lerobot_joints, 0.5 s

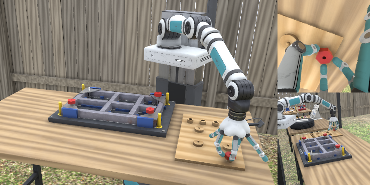R joints -50 75 44 0 61 62, 522 560 24, 0 0 -100, 98 -20 0, 44, tips 0 -29 147, 113 -37 129, 18 25 147, -18 24 147, -111 -36 131. Torso joints 796. Base. Camera 1450 797 597, -76 -55 -35, -59 81 2
{"j1.pos": -50.4, "j2.pos": 75.4, "j3.pos": 43.7, "j4.pos": 0.2, "j5.pos": 60.8, "j6.pos": 61.6, "grip.pos": 28, "thumb_x.pos": 0.0, "thumb_y.pos": -29.1, "thumb_z.pos": 146.7, "index_x.pos": 112.6, "index_y.pos": -36.8, "index_z.pos": 129.3, "middle_x.pos": 18.1, "middle_y.pos": 24.6, "middle_z.pos": 146.7, "ring_x.pos": -17.7, "ring_y.pos": 24.5, "ring_z.pos": 146.6, "little_x.pos": -110.5, "little_y.pos": -35.6, "little_z.pos": 131.4, "t1.pos": 796.4, "forward.pos": 0.0, "left.pos": 0.0, "turn_left.pos": 0.0}

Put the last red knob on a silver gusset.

{"j1.pos": -50.4, "j2.pos": 76.1, "j3.pos": 43.4, "j4.pos": 0.2, "j5.pos": 60.4, "j6.pos": 61.6, "grip.pos": 12, "thumb_x.pos": 0.0, "thumb_y.pos": 5.0, "thumb_z.pos": 125.3, "index_x.pos": 105.2, "index_y.pos": -34.1, "index_z.pos": 135.8, "middle_x.pos": -1.3, "middle_y.pos": -2.3, "middle_z.pos": 129.8, "ring_x.pos": 1.0, "ring_y.pos": -1.7, "ring_z.pos": 129.5, "little_x.pos": -103.9, "little_y.pos": -34.2, "little_z.pos": 137.0, "t1.pos": 796.4, "forward.pos": 0.0, "left.pos": 0.0, "turn_left.pos": 0.0}
